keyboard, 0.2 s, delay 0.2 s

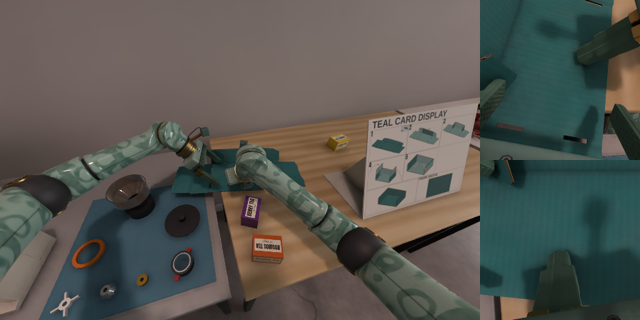R -4 458 382, -15 87 46, 95 0 32, 0. L -86 432 406, 65 76 0, 6 -6 -100, 110. Base. Head 9 43. Camera 475, 0 68 73, 100 0 0

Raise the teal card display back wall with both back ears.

L> a2 r9 s1 i1 j1
